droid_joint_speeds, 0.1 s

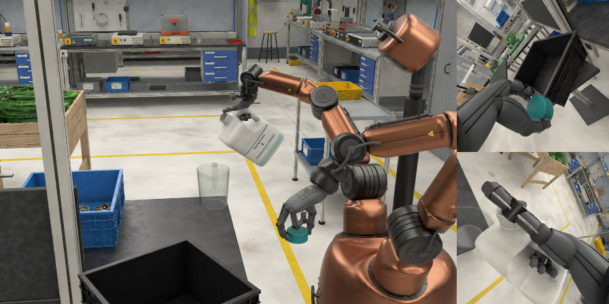R joints -99 -32 -115 54 114 -81 -142, 332 -682 330, -12 19 -97, 27 -94 -21, 6, tips 103 4 28, 22 20 69, 4 24 70, -10 28 61. L joints -4 -21 0 126 -37 44 27, 350 259 356, -1 0 -100, -98 -18 1, 40, tips 13 -12 104, 20 -65 105, 5 -65 105, -8 -36 47. Torso joints 176. Camera 614 1250 897, -11 -94 -33, -99 11 0

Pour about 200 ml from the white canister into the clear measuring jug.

[-0.03, -0.01, -0.01, -0.01, -0.02, -0.01, 0.01, 0.92, 0.000, 0.000, 0.000, 0.000, 0.000, 0.000, 0.000, 0.000, 0.000, 0.000, 0.000, 0.000, 0.00, 0.03, -0.01, -0.01, 0.00, -0.01, -0.01, 0.69, 0.000, 0.000, 0.000, 0.000, 0.000, 0.000, 0.000, 0.000, 0.000, 0.000, 0.000, 0.000, 0.001]
